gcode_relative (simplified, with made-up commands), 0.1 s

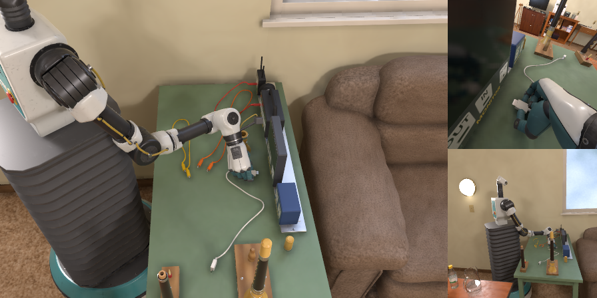R 447 -410 760, 29 -24 -93, -64 -77 0, 7, tips 18 30 106, 18 62 108, 7 44 73, -10 40 65, -21 39 59. Base. Camera -209 -996 1922, 43 48 -76, 76 -65 1

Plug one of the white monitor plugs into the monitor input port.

G91 G1 X0.0 Y0.0 Z0.0 A0.0 B0.0 C0.0 S0.0
M100 (ring) 0.0 0.0 -1.1
